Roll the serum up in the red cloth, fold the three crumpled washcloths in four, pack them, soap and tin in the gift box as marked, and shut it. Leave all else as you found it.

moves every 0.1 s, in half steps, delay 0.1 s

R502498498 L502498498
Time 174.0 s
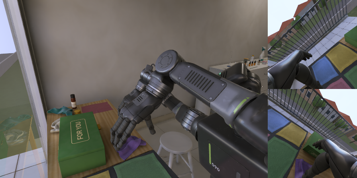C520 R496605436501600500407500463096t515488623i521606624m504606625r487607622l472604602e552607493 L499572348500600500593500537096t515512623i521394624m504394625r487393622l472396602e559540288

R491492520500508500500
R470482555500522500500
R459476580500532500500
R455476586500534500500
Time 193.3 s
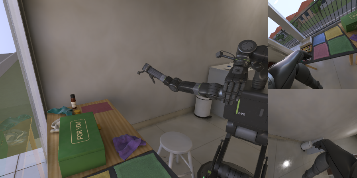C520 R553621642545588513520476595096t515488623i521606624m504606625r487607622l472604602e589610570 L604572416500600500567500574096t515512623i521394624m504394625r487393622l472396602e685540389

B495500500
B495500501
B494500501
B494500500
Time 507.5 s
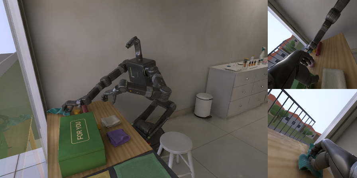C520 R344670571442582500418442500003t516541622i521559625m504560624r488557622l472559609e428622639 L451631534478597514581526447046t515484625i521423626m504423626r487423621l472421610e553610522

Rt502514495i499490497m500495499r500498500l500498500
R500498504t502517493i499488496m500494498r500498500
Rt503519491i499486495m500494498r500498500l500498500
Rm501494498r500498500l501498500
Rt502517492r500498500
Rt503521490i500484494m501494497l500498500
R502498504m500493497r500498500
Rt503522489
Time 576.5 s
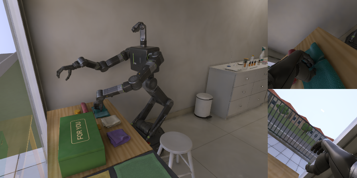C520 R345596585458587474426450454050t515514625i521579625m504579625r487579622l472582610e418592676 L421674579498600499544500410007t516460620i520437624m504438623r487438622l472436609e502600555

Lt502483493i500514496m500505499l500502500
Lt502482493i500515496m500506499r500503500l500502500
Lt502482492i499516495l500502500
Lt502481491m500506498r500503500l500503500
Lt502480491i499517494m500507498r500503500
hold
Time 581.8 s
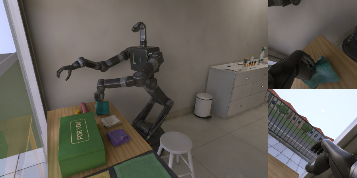C520 R345596585458587474426450454050t515514625i521579625m504579625r487579622l472582610e418592675 L428647572498600499542500409003t517459622i521440626m505442625r487446622l473445609e512586541

L513464485500502498500e508480488
L513466485e508478488
L514468487500502500500
L510478492
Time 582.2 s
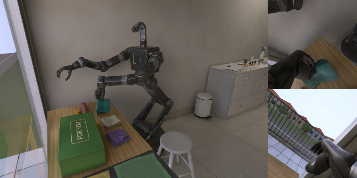C520 R345596585458587474426450454050t515514625i521579625m504579625r487579622l472582610e418592675 L431640568499600499541499409003t517459622i521440626m505442625r487446622l473445609e515583538

Li499519493
hold
Lt502476489
Lm500509497l500501500
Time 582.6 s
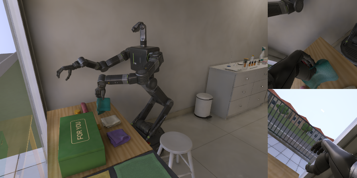C520 R345596585458587474426450454050t515514625i521579625m504579625r487579622l472582610e418592675 L431638567498600499540500408003t517459622i523440626m505442625r487446622l473445609e515582537

Lr500502500
Lt501475488m500509496
Li497519493m500509496l500501500
Lr500502499
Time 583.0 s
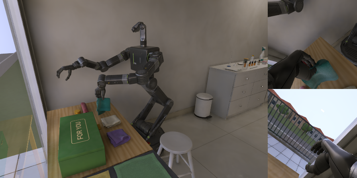C520 R345596585458587474426450454050t515514625i521579625m504579625r487579622l472582610e418592675 L431638567498600499540500408003t517459623i523440626m505442626r487447622l472446609e515582537

hold
Lt502474488i498520492m500509496l500501500
Lr500502500
Lm500510496
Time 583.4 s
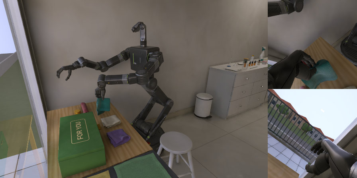C520 R345596585458587474426450454050t515514625i521579625m504579625r487579622l472582610e418592675 L431638567498600499540500408003t517460623i523441626m504443625r487447622l472447609e515582537

Lt501473487
Ll500501500
Lr501502499
hold
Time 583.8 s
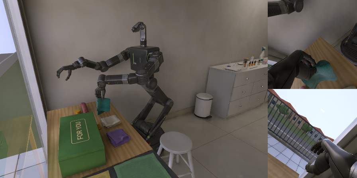C520 R345596585458587474426450454050t515514625i521579625m504579625r487579622l472582610e418592675 L431638567498600499540500408002t517460623i525441626m503443626r487448622l472447609e515582537

hold
hold
hold
hold
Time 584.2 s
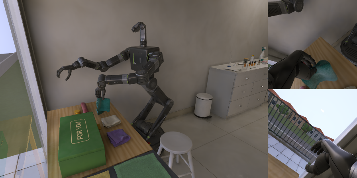C520 R345596585458587474426450454050t515514625i521579625m504579625r487579622l472582610e418592675 L431638567498600499540500408002t518460623i525441626m503443626r488449622l472448609e515582537

hold
hold
hold
L508502492
L511508484
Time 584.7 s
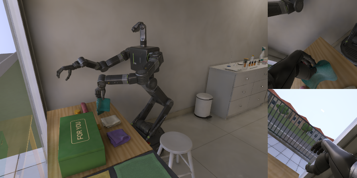C520 R345596585458587474426450454050t515514625i521579625m504579625r487579622l472582610e418592675 L431638567498600499540500408002t518460623i525441626m503443626r488449622l472448609e515582537

L515510477
L513510479
L510516488
L506522498
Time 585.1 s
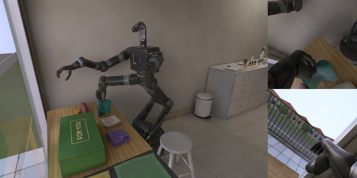C520 R345596584458587474426450454050t515514625i521579625m504579625r487579622l472582610e418592675 L434641563498600499540500409002t518460623i525441626m503443626r488449622l472448609e518584536

L504524502
L502522504
L500518510
L497516516
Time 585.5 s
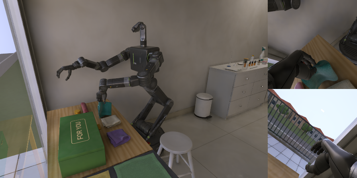C520 R345596585458587474426450454050t515514625i521579625m504579625r487579622l472582610e418592675 L434646563499600499540500408002t518460623i525441626m503443626r488449622l472448609e517586538

L495516520
L493514520
L493512522
L493510522e488502506
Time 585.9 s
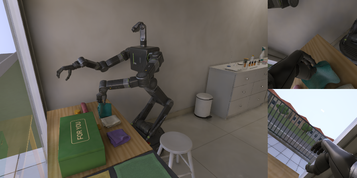C520 R345596585458587474426450454050t515514625i521579625m504579625r487579622l472582610e418592675 L433650567498600499540500408002t518460623i525441626m503443626r488449622l472448609e515588539

L493508522e488500506
L493506522
L493506524
L493508524
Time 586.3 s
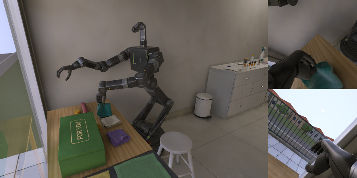C520 R345596585458587474426450454050t515514625i521579625m504579625r487579622l472582610e418592675 L431652572498600499540500408002t518460623i525441626m503443626r488449622l472448609e513589541

L493512524
L493516524
L491516526
L491514526
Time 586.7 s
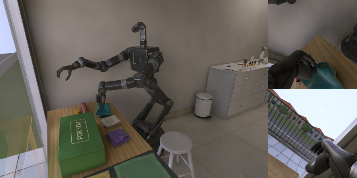C520 R345596585458587474426450454050t515514625i521579625m504579625r487579622l472582610e418592675 L429656577499600499540500408002t518460623i525441626m503443626r488449622l472448609e510591544

L491516526
L493518524
L493518526
L491516526
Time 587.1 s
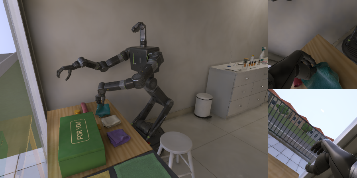C520 R345596585458587474426450454050t515514625i521579625m504579625r487579622l472582610e418592675 L427660582499600499540500408002t518460623i525441626m503443626r488449622l472448609e508594547

L491516526
L493516524
L493516524
L493516524
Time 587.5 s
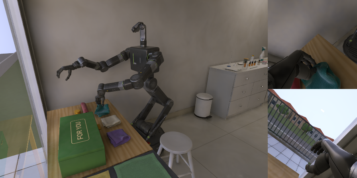C520 R345596585458587474426450454050t515514625i521579625m504579625r487579622l472582610e418592675 L424664587499600499540499408002t518460623i525441626m503443626r488449622l472448609e505596551

L493516524e485504519
L493514522
L495506514
hold
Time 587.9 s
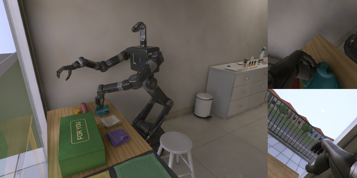C520 R345596585458587474426450454050t515514625i521579625m504579625r487579622l472582610e418592675 L422667592499600499540499408002t518460623i525441626m503444626r488449622l472448609e502597554

hold
hold
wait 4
L500502502
L498506506
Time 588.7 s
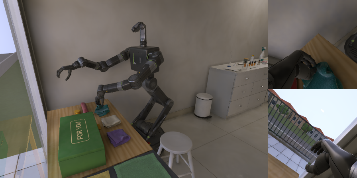C520 R345596585458587474426450454050t515514625i521579625m504579625r487579622l472582610e418592675 L422667592498600499540500408002t518460623i525441626m503444626r488449622l472448609e502597554

L498510510
L498510510
L500504508t500480491i496515494m501507496r500499500l500498501
L500498506t499494498i497507497m501502498r500495500l500494501
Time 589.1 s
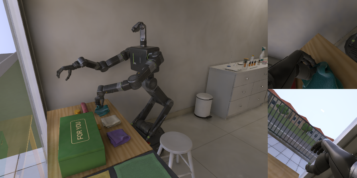C520 R345596585458587474426450454050t515514625i521579625m504579625r487579622l472582610e418592675 L422670594499600499540500408002t518459623i525441626m503444626r488449622l472448609e501598556

Lt498508501i498498499m501495499r500490499l502493500
L502496502t498506501i497501499m501498500r500493499l500494500
L502496502t498511501i497495499m500493500r500492499l500492500
Lt498507501i498498500m500497501r500497500l499494500
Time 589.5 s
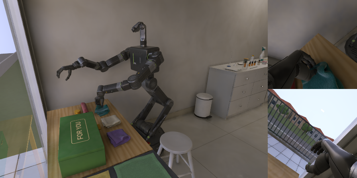C520 R345596585458587474426450454050t515514625i521579625m504579625r487579622l472582610e418592675 L421669595498600499540500408010t515465624i522440625m504440625r488440621l473441609e501598556

L500496502t499509500i499492500m500493500r500493500l500493500
L500494502t500502500i501498500m500499500r500497501l500496500
Lt501505500i501494500m500494500r500493500l500492500
L502494502t501508500i501492500m500491500r500491500l500490500
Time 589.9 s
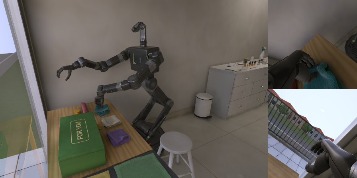C520 R345596585458587474426450454050t515514625i521579625m504579625r487579622l472582610e418592675 L421669595498600499540500408024t514473624i521434625m504435625r487434622l472433609e501598556

L502484502
L502470500t500505500
L502464500
L502464500
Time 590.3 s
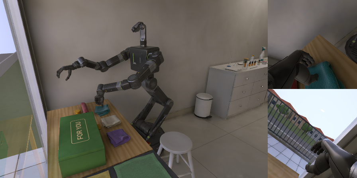C520 R345596585458587474426450454050t515514625i521579625m504579625r487579622l472582610e418592675 L421665595498600499540500409039t515480624i521426625m504426626r487426621l472424609e501596554

L502466500
L504466498t500501500i500499500m500499500r500499500l500499500
L505466482500496500500e505480482
L507468464502492500500i500498500m500499500r500498500l500498500e513478475
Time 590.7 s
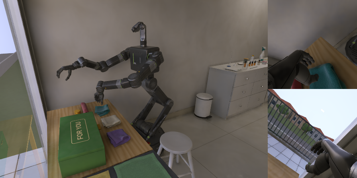C520 R345596585458587474426450454050t515514625i521579625m504579625r487579622l472582610e418592675 L421658595498600499541499409041t515481624i521426625m504425626r487425621l472423609e502592551

L508470454502490500500t500501500
L508468454502490498500t500502500m500499500l500498500
L508468454500490498500i500499500r500499500
L508468454500492498500i500499500m500498500r500499500
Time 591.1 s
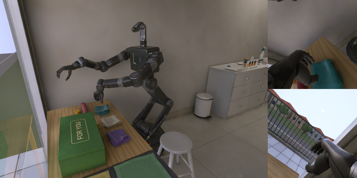C520 R345596585458587474426450454050t515514625i521579625m504579625r487579622l472582610e418592675 L423652585499600500547500412043t515482624i521424625m504424626r487423621l472421609e506589546

L506468456500492500500t500501500l500499500
L506472458500492500500r500499500
L505482474500494500500
hold
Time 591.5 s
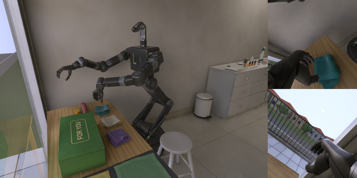C520 R345596585458587474426450454050t515514625i521579625m504579625r487579622l472582610e418592675 L424646576500600500552500415045t515483624i521423625m504422626r487423621l472420609e509586542

L502496500
hold
L502498500500498500500
L502504498500486500500
L504508494500472500500
